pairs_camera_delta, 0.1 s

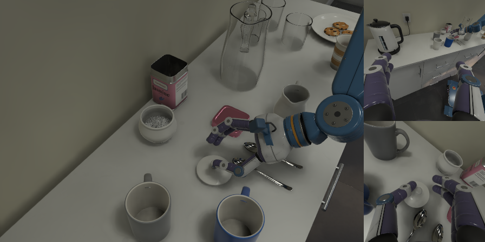R 74 62 640, -81 28 52, -7 -92 38, 32, tips 0 -25 146, 12 24 147, -12 24 147. L 133 464 -5, -47 -35 81, 86 -39 33, 126, tips 0 75 145, 12 -74 147, -12 -74 147. Camera 1436, 1 -68 -74

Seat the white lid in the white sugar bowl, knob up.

R: position x=+1 y=+16 z=+11 rotation rx=+0.0 ry=-0.2 rz=-0.3 grip=-8 thumb thumb_x=+0 thumb_y=+5 thumb_z=+0 index index_x=+0 index_y=-5 index_z=+0 middle middle_x=+0 middle_y=-5 middle_z=+0 | L: position x=+0 y=+0 z=+0
